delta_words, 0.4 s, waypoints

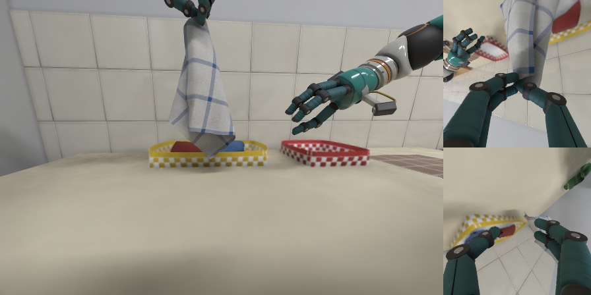R 169 12 334, -81 57 10, -46 -53 -71, 56, tips 0 -37 146, 12 36 147, -12 36 147. L -41 -185 320, 46 62 63, -81 0 58, 0, tips 0 5 143, 12 -6 145, -12 -5 145. Base. Head -3 12. Camera 935, 0 21 98, 100 0 0

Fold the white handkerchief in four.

R left 12 down 1 away 9 tipaway 8 ccw 6 tipleft 2 close 2t500500500i500500500m500499500 L right 0t500485492i500513494m500512494 B500500500
